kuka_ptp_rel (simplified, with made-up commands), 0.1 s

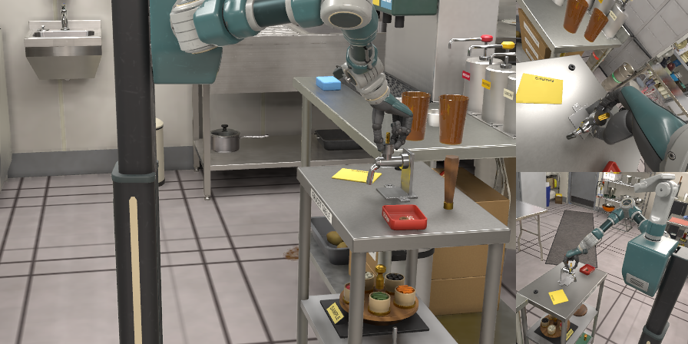R joints 107 33 -131 115 -134 37 -103, 507 -17 129, 0 -1 -100, 85 53 -1, 28, tips 15 26 125, 23 70 126, 7 69 125, -10 40 66, -22 40 59. Torso joints 780. Base. Camera 115 -1923 652, 4 95 -30, 100 -4 1

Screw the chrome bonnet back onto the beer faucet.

PTP_REL {A1 -1.89, A2 0.25, A3 2.70, A4 0.60, A5 -0.57, A6 5.01, A7 3.17}
GRIP(12.1)
SET_thumb({thumb_x -0.1, thumb_y 1.7, thumb_z -1.6})
